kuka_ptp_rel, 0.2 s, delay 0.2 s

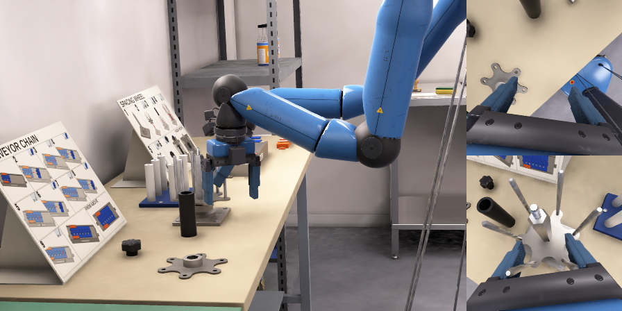R joints -23 29 64 22 -63 141, 640 104 102, 33 51 -80, 84 -54 0, 74. L joints 13 4 111 2 -112 133, 452 294 121, 6 -2 -100, -58 -82 -2, 94. Torso joints 796. Base. Camera -434 1594 517, 55 -81 -19, -83 -55 -5

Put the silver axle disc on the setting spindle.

R: PTP_REL {A1 -0.12, A2 0.29, A3 -0.60, A4 -0.13, A5 0.08, A6 0.07}
R: GRIP(87.9)
L: PTP_REL {A1 0.00, A2 0.04, A3 -0.07, A4 0.00, A5 0.01, A6 0.00}
